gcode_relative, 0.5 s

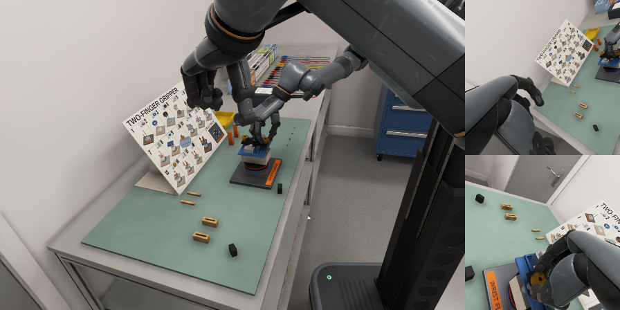R 419 -128 160, 5 4 -100, 91 40 6, 17, tips 17 28 123, 25 62 125, 6 61 124, -13 40 64. L 482 316 463, 0 0 -100, -70 71 0, 32, tips 17 -13 109, 27 -79 110, 6 -44 75, -13 -40 67. Base. Camera 425 713 660, 11 -83 -55, -99 -7 -9

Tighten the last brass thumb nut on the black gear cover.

T1 G91 G1 X-0.1 Y0.0 Z-0.5 A0.0 B-0.4 C-19.6 S1.0
T1 M100 (thumb) 0.4 2.0 -1.2
T1 M100 (index) -0.1 -2.8 -1.2
T1 M100 (middle) 0.0 -2.3 -0.8
T1 M100 (ring) -0.1 0.1 -5.6
T2 G91 G1 X0.0 Y0.0 Z0.0 A0.0 B0.0 C0.0 S31.8
